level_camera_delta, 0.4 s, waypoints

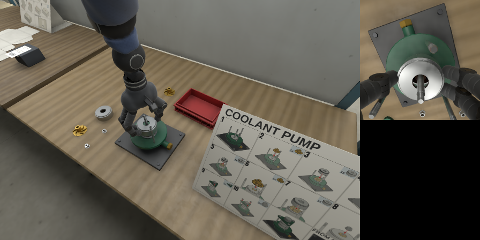R -128 486 387, -1 100 1, -80 0 -59, 64, tips 0 -44 174, 15 42 174, -15 43 174. Base. Camera 590, -1 77 64, 100 2 0

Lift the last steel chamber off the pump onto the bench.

R500418499500500500485t500518495i500486497m500486497
